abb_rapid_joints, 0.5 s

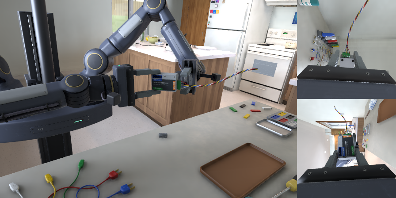R joints 19 88 77 102 25 -8 146, 466 219 236, 23 97 5, 10 3 -99, 50. L joints 48 29 14 100 75 76 126, 514 289 236, 59 -81 4, -10 -2 100, 42. Torso joints 516. Camera 917 -122 409, -76 53 -38, 56 83 5
T_ROB_R: MoveAbsJ [18.6,88.0,76.7,102.5,25.3,-7.8,145.8], vmax, fine, tool0;
T_ROB_R: g_MoveTo 50.2;
T_ROB_L: MoveAbsJ [48.0,28.9,13.7,100.5,74.8,76.3,126.0], vmax, fine, tool0;
T_ROB_L: g_MoveTo 41.6;
Set_torso [516.1];

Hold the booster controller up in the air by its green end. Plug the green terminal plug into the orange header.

T_ROB_R: MoveAbsJ [2.0,75.6,58.2,79.7,30.3,7.1,147.0], vmax, fine, tool0;
T_ROB_R: g_MoveTo 40.3;
T_ROB_L: MoveAbsJ [55.3,26.1,10.2,97.6,70.0,87.3,129.1], vmax, fine, tool0;
